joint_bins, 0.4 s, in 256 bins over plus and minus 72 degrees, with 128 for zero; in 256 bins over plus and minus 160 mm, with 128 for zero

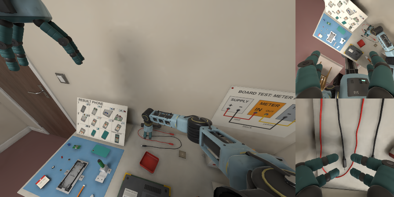R joints 59 23 -82 56 68 -71 -120, 548 -183 851, 0 0 -100, -90 44 0, 22, tips 19 -20 109, 19 19 109, -19 19 109, -19 -19 109. L joints 146 8 -123 46 -36 115 -57, 472 121 1464, 0 0 -100, 0 -100 0, 112, tips 19 66 131, 19 -66 131, -19 -66 131, -19 66 131. Torso joints 828. Base. Camera 136 -31 1542, 75 -27 -61, -34 -94 0

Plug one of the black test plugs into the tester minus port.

127 126 128 124 128 130 125 51 128 128 128 128 128 128 128 128 128 128 128 128 128 128 128 128 128 128 128 255 128 128 128 128 128 128 128 128 128 128 128 128 128 128 128 128
